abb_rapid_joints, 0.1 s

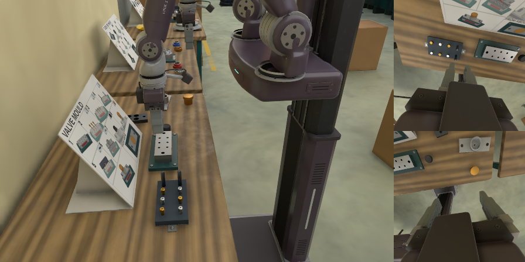R joints 29 1 20 132 0 27 -29, 276 -307 317, 0 0 -100, 0 -100 0, 94. L joints 4 27 20 114 2 20 -6, 393 207 228, -1 -1 -100, -1 -100 1, 24. Torso joints 847. Base. Camera 337 967 658, -6 -86 -51, -100 8 -2
T_ROB_R: MoveAbsJ [29.0,0.6,20.2,131.8,0.2,27.4,-29.1], vmax, fine, tool0;
T_ROB_R: g_MoveTo 94.0;
T_ROB_L: MoveAbsJ [3.6,27.1,19.6,113.7,1.8,20.2,-5.9], vmax, fine, tool0;
T_ROB_L: g_MoveTo 24.2;
Set_torso [847.3];
Set_base [0.0,0.0,0.0];

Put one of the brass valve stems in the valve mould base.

T_ROB_R: MoveAbsJ [28.9,0.6,20.2,131.8,0.0,27.4,-28.9], vmax, fine, tool0;
T_ROB_L: MoveAbsJ [8.5,33.7,22.7,110.5,0.2,13.6,-9.2], vmax, fine, tool0;
Set_base [-0.1,0.1,0.0];
